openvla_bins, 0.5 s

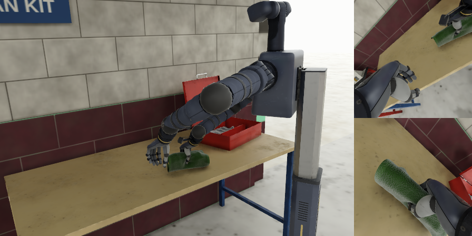R 51 242 1579, 5 96 26, -55 -19 82, 6, tips 17 40 122, 21 62 124, 4 61 124, -13 70 122, -28 78 109. L -66 196 1244, 5 97 25, 60 17 -78, 24, tips 15 -27 124, 21 -66 125, 4 -66 125, -12 -67 121, -28 -69 109. Base. Camera 697, -4 -97 -25

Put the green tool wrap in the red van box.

129 118 127 134 130 119 0 128 128 128 128 128 128 128 128 128 128 128 128 128 128 128 128 128 128 128 128 128 65 128 128 128 128 128 128 128 128 128 128 128 128 128 128 128 128 128 128
